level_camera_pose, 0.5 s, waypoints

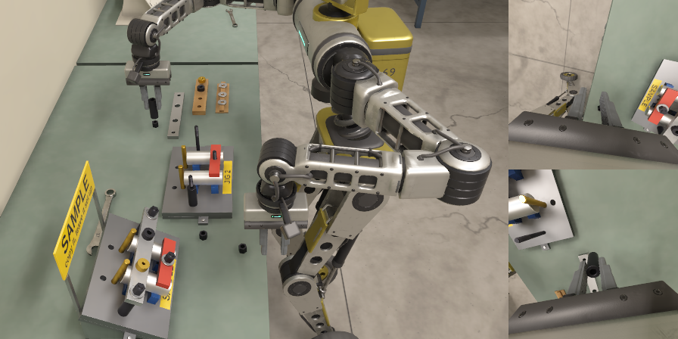R -272 786 1196, -1 100 1, -100 -1 -1, 21. L 39 752 658, 0 100 0, -100 0 -2, 26. Base. Camera 924, 0 65 76, 100 0 0
R432697549499600501400499499021 L510688414500600500400500498026 B500500500

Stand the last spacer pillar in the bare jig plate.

R461690533500600501400500499000 L510688415
